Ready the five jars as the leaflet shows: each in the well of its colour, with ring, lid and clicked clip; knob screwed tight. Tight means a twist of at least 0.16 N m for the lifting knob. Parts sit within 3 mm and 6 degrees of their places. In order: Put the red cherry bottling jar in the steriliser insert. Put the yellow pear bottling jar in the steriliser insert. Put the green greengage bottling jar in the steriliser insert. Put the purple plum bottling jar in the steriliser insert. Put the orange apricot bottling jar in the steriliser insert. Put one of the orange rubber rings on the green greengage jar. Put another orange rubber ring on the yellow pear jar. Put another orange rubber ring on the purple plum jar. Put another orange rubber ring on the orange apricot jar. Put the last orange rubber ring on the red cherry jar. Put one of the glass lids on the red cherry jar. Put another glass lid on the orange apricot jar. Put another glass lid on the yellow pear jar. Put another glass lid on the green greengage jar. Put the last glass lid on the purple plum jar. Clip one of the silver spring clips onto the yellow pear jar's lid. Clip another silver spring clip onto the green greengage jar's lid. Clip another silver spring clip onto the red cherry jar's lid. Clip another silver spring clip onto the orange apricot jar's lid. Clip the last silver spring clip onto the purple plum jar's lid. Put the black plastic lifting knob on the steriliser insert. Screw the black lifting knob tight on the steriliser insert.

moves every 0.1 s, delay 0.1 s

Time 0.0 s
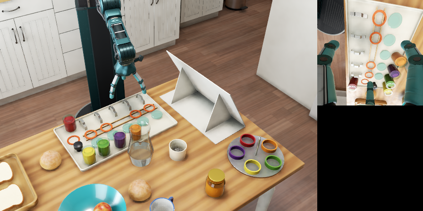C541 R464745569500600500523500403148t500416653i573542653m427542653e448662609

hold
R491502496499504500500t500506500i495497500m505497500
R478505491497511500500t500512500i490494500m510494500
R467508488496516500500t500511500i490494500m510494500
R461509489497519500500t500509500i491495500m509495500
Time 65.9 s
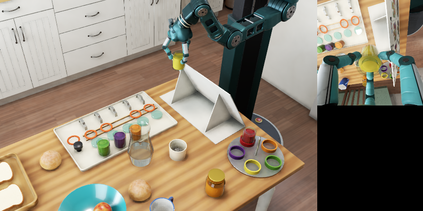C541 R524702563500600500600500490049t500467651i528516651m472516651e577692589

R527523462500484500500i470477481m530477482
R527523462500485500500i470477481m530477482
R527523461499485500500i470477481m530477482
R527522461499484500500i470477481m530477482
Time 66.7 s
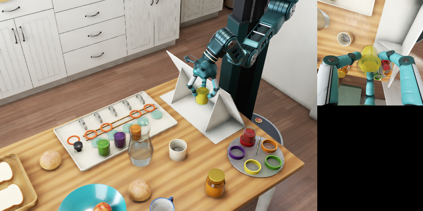C541 R547723530500600500593500537049t500467651i528516651m472516651e595707577

R528523463500484500500i470477481m529477482
R529523464500484500500i470477481m529477482
R530523464499485500500i470477481m529477482
R531524466499486500500i470477481m529477482
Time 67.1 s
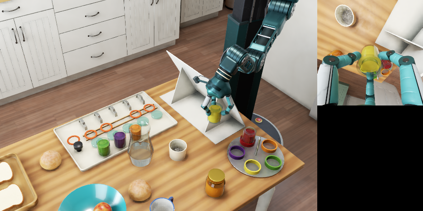C541 R559733514500600501582499557049t500467651i528516651m472516651e603710572

R534524469499487500500i470477481m529477482
R537524472499487500500i470477481m529477482
R538524474499487500500i470477481m529477482
R539524476500488500500i470477481m529477482
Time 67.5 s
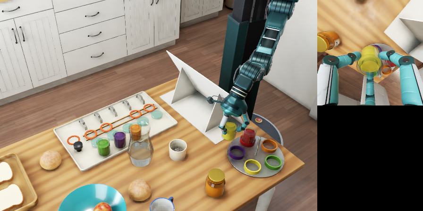C541 R574744501500600500569500572049t500467651i528516651m472516651e611712569

R539523476499488500500i470477481m529477482
R537525476499488500500i470477481m529477482
R534527479500490500500i470477481m529477482
R526527484500492500500i470477481m529477482
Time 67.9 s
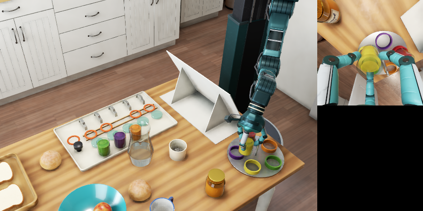C541 R589753492500600500556500583049t500467651i528516651m472516651e620714566

R514524491i470477481m529477482
R504518497i470477482m529477483
R500508500499500500500i470477482m529477483
Ri470477482m529477483
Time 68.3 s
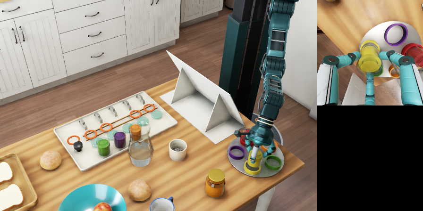C541 R598765486500600501548499587049t500467651i528516651m472516651e624714565

Ri471477481m529477482
Ri471477481m529477482
R500503500i471477482m529477482
R501510500i471477482m529477482
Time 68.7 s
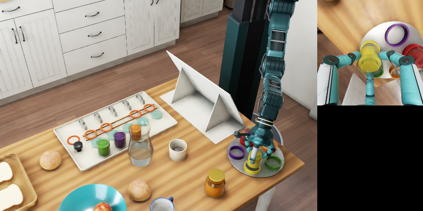C541 R598766486500600500548500588049t500467651i528516651m472516651e624715565

R501514501i471477482m529477482
R501514501i471477482m529477482
R500510500i471477482m529477482
R500504500i471477482m529477482
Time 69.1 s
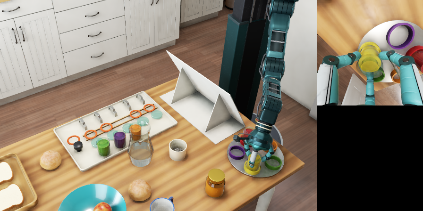C541 R598772487500600500548500588049t500467651i528516651m472516651e624716566

Rt500527488i471477482m529476482
Ri471477482m529476482
Ri471477482m529476482
R500501500t500516494i483487492m517487492
R500500500t500502500i498499500m502499500
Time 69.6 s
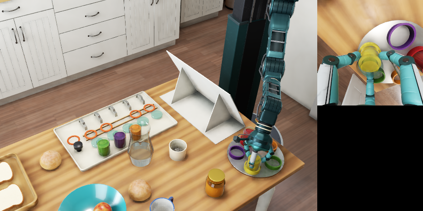C541 R598773487500600500548500588049t500467651i528516651m472516651e624716566

R500499500t500499500i501500500m499500500
R500499500t500499500i501501500m499501500
R500494500t500499500i501501500m499501500
R500483500t500498500i501501500m499501500
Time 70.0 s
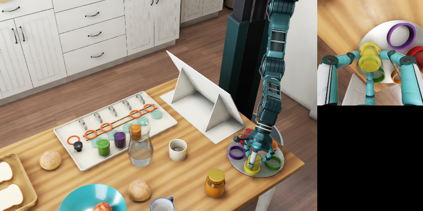C541 R598772486500600500548500588053t500464652i530517652m470517652e624716566

R498471502t500493500i507504500m493504500
R492462505500502500500
R482461511500505500500
R471467517500509500500t500499501
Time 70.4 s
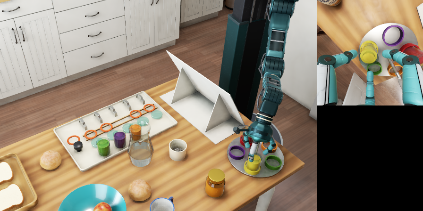C541 R596759488500600499550501587067t500458652i536521652m464521652e623715566

R463475522501511500500
R459477524501512499500t500500501m500500501
R459477524500513500500i500500501
R460476525500513500500
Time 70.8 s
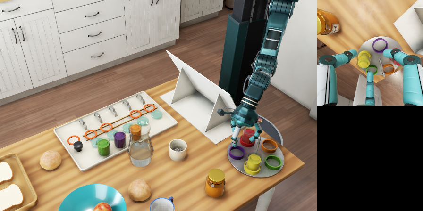C541 R580748497500600499564500577069t500457653i537521652m463522652e616714568

R463476527501513500500
R464477530501513500500
R467478533501514500500
R468478535500514500500
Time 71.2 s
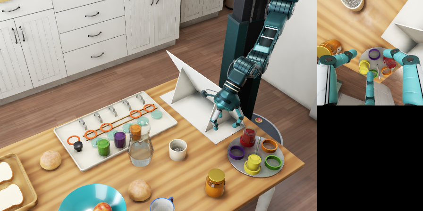C541 R564738508500600500577500563069t500457653i537522653m463521653e607711571

R470478537500515500500
R471479538501515500500
R471478537501515500500
R471479537501515500500
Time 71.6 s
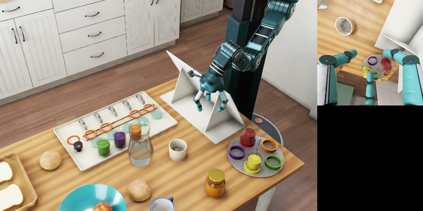C541 R550729524500600499589500545069t500457653i537521653m463521653e599710575

R472479539501515500500
R473479540500515500500
R475479540500515500500
R477480542501516500500
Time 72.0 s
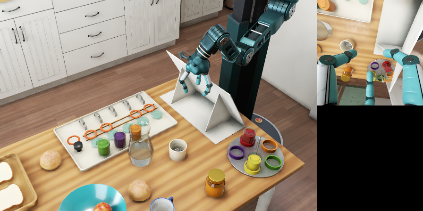C541 R538720540500600499597500524069t500457653i537521653m463521653e590706580

R478481542501516500500
R479483541501516500500
R482485537501514500500
R487488529500510500500
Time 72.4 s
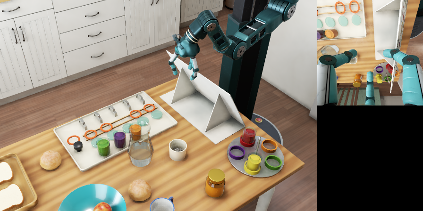C541 R528712558500600500600500500069t500457653i537521653m463521653e582702587

R492492518500506500500
R496496507
R500499501501501500500
hold
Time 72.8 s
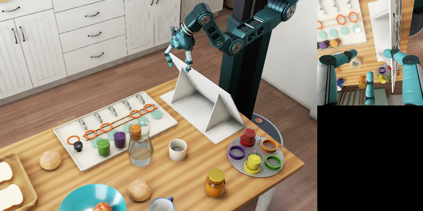C541 R525709564500600499600500492069t500457653i537521653m463521653e578700590

hold
R500500500 B499500501
B497500504
B493500510
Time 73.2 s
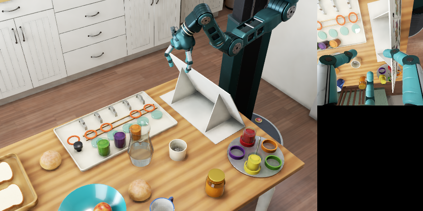C541 R525709564500600500600500492069t500457653i537521653m463521653e579700590

B488500516
B483500522
R500500501 B479500527
B475499532
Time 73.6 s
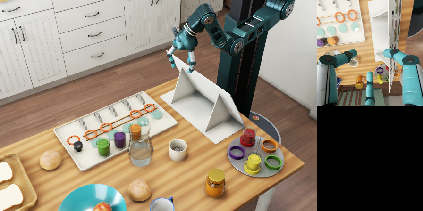C541 R528709563500600500600500498069t500457653i537521653m463521653e580700592

B472499537
B468499541
B464499546
B460498553
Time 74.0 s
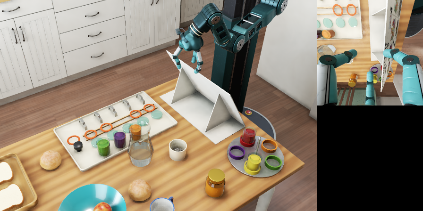C541 R534709563500600500600500507069t500457653i537521653m463521653e582700597

R500499501 B457498558
B454497561
B451497565
R500500500 B448497568
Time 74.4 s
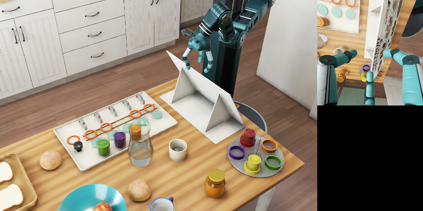C541 R544709563500600500596500527069t500457653i537521653m463521653e585700604

B445496571
B443496576
R500500500 B441496578
B439495580
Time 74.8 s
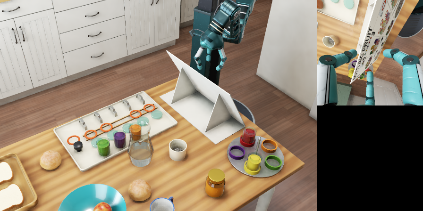C541 R556709566500600500588500547069t500457653i537521653m463521653e586700615

B437495583
B436495583
B435495584
B435494586
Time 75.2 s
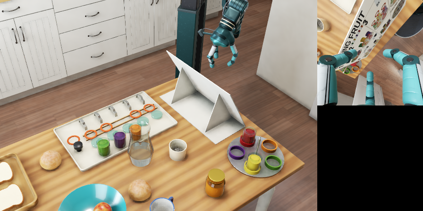C541 R567709572500600500574500567069t500457653i537521653m463521653e585700627

R500501499500499500500 B434494587
B434494586
B434494586
B434494586
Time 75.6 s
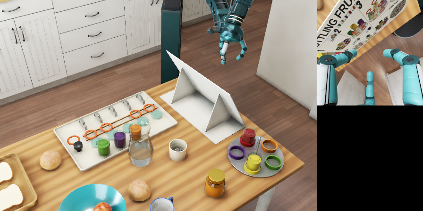C541 R578709581500600500553500585069t500457653i537521653m463521653e581700639

B435494584
B436494582
B438494581
B439495579
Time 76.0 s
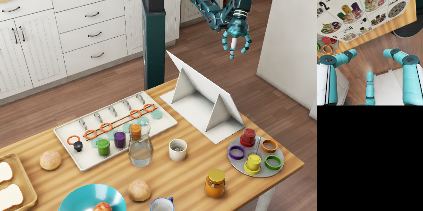C541 R585709591500600500533500594069t500457653i537521653m463521653e574700649

B441495576
B442495574
B445495571
B448496566
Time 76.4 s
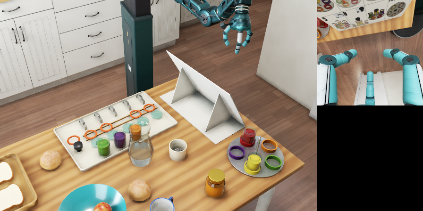C541 R590709605500600500507500600069t500457653i537521653m463521653e565700657

B450496561
B453497557
B457497553
B460498549
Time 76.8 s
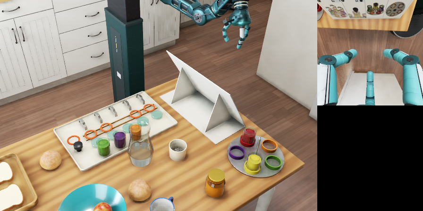C541 R591709615500600500487500599069t500457653i537521653m463521653e556700661

R501500500 B463498544
B467498539
B471499534
R500500500 B474499528
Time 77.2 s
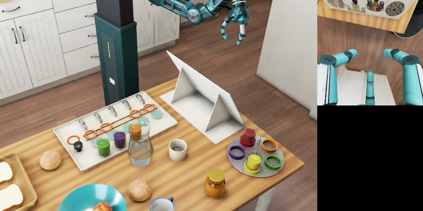C541 R591709623500600500473500596069t500457653i537521653m463521653e549700664

R500500500500501500500 B478499523
B483499519
R500500500 B487500513
B491500510
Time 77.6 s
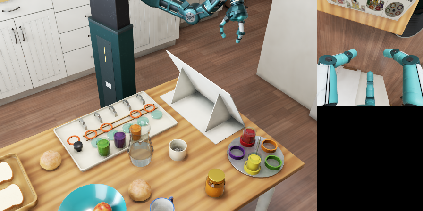C541 R590709626500600500467500594069t500457653i537521653m463521653e545700664

B496500506
B497500502
B491500498
B482500494
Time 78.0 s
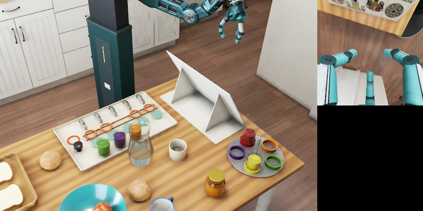C541 R589709625500600500466500594069t500457653i537521653m463521653e543700663

B472500486
B462501478
B453501472
R498500497 B446502470
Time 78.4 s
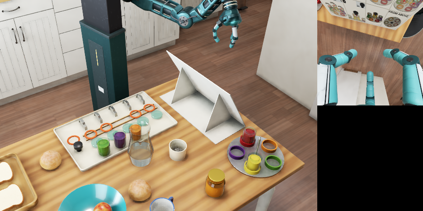C541 R578709612500600500469500595069t500457653i537521653m463521653e536700653

B441502468
B436503466
B432503466
B430503466
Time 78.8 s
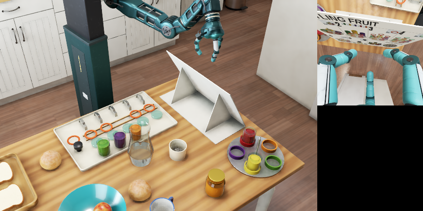C541 R558710586500600500476500597069t500457653i537521653m463521653e516700628

B430503467
B431503467
B433503470
B437503473
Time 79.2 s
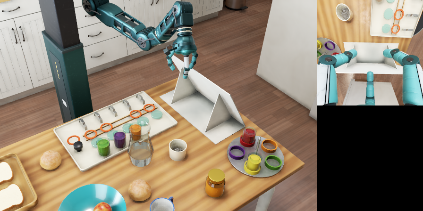C541 R522710551500600500486500599069t500457653i537521653m463521653e489700601

B443503476
B450502479
B458502484
R503500503 B466502487
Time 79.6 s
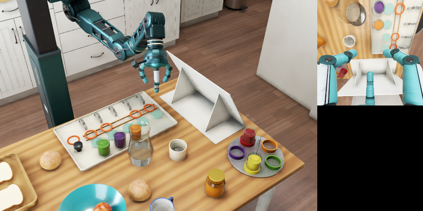C541 R498709531500600500493500600069t500457653i537521653m463521653e465700581

B475501491
B485501497
hold
R502500502
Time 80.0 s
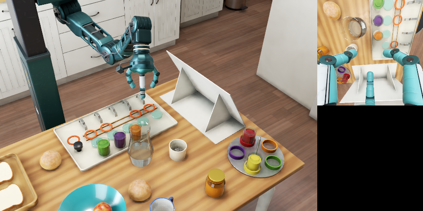C541 R486709522500600500496500600069t500457653i537521653m463521653e454700573

hold
hold
hold
hold
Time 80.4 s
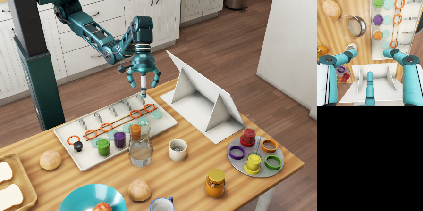C541 R487709523500600500496500600069t500457653i537521653m463521653e454700573

hold
hold
R494508498500503500500 B500500500
R486517494500506500500
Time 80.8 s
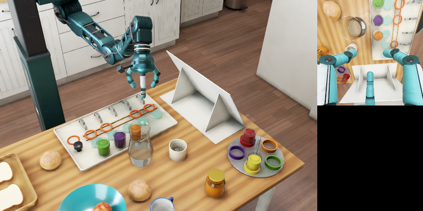C541 R486710523500600500497500600069t500457653i537521653m463521653e454700573

R478526491500509500500
R473532491500512500500
R470536492500514500500
R468536492500514500500
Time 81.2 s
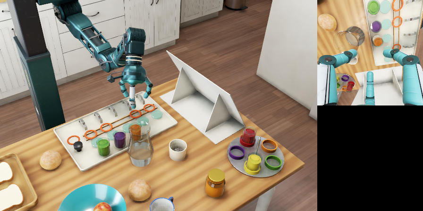C541 R476721519500600500512500599069t500457653i537521653m463521653e449709572

R467536493500515500500
R466535494500515501500
R466535495500516501500
R467535494500516500500
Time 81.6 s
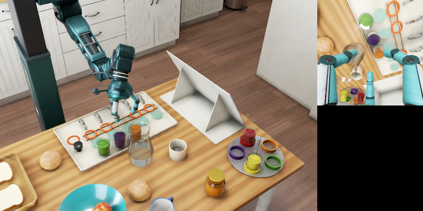C541 R464735516500600500530500595069t500457653i537521653m463521653e441722572

R469536492500516500500
R470536490500517501500
R474534488500516501500
R478532487500515500500
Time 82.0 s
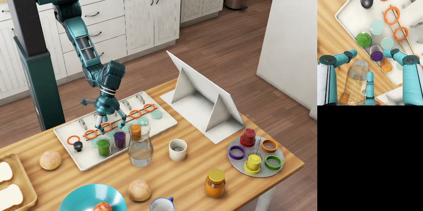C541 R449752512500600500555500583069t500457653i537521653m463521653e432731573

R484526489500512500500
R489519493500508500500
R495509497500504500500
hold
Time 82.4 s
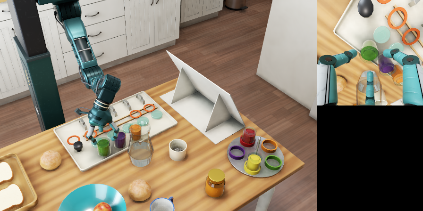C541 R443762508500600501567499574069t500457653i537521653m463521653e427734573

hold
hold
R500500500
R500506500
R499517499
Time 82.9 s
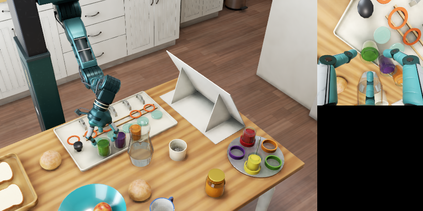C541 R443762508500600500568500574069t500457653i537521653m463521653e427734573

R499523499
R499524499
R500518500
R500508500499500500500
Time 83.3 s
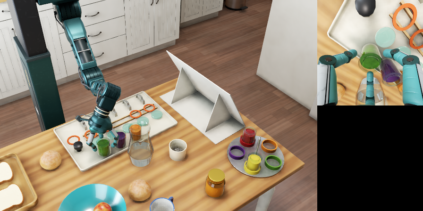C541 R443772507500600501568499574069t500457653i537521653m463521653e426736575

hold
hold
R500500501
Rt500506500i495497500m505497500
R500501500t500512500i490494500m510494500
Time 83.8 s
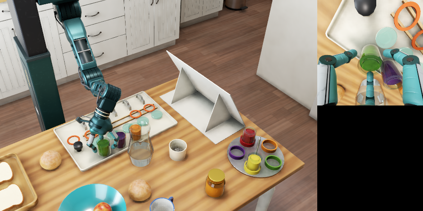C541 R443773507500600500568500574069t500457653i537521653m463521653e426737575

Rt500513500i489494500m511494500
Rt500505498i494496498m506496498
Rt500513495i482490493m516491493
Rt500523490i470482484m529483485
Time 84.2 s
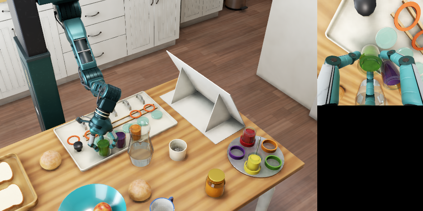C541 R443773507500600500568500574052t500467653i531518653m470517653e426738575

R500493500t500529486i464479478m535480479
R500480500
R502465500500498500500
R505453502500495500500t500528487
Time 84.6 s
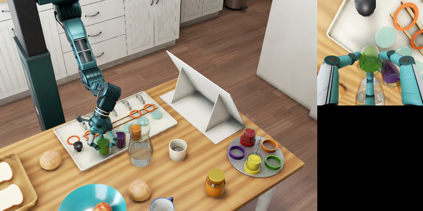C541 R443770507500600500568500574049t500468651i529517652m472516652e426737575

R510448503500490500500
R516450504500485500500
R520454504500482500500
R522455504500481500500
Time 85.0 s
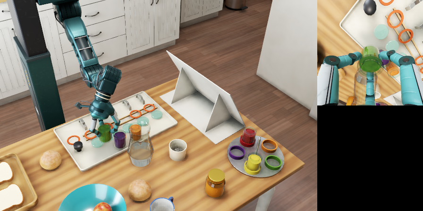C541 R447750508500600500557500582049t500468651i529517652m472516652e430729571

R522455504500480500500
R523455503500480500500
R524456503501481500500
R525456503500481500500
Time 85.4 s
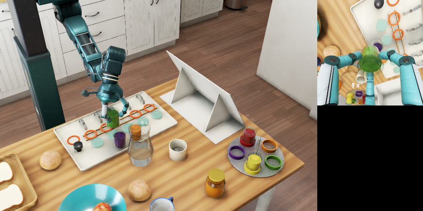C541 R456731510500600500531500595049t500468651i529517652m472516652e437719567

R526456503500481500500
R527456504500481500500
R527456506500481499500
R526456508500481499500
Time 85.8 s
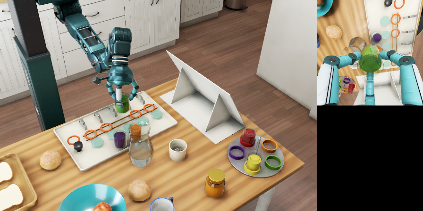C541 R466715511499600500506500600049t500468651i529517652m472516652e443704565

R522461508500484499500
R516470507500488499500
R509481505500492500500
R504491502
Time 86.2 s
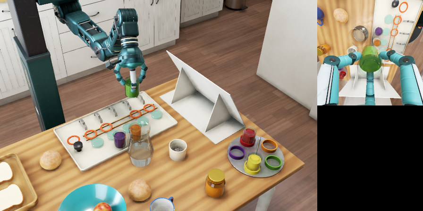C541 R476698514500600500481500598049t500468651i529517652m472516652e448690565

hold
hold
hold
B502500501
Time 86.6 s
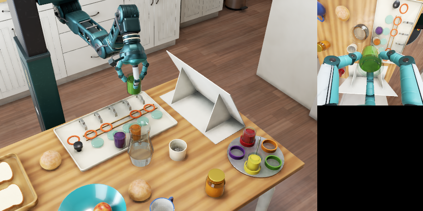C541 R478695515499600500476500597049t500468651i529517652m472516652e448688565

B507500502
B515500505
B524500507
B533500509
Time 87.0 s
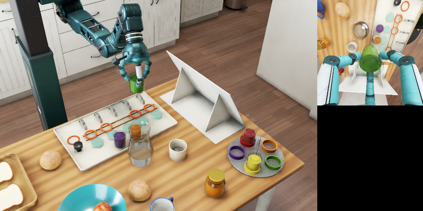C541 R482695518500600500475500597049t500468651i529517652m472516652e451688567

B540500511
B546500514
B552501516
B558501518
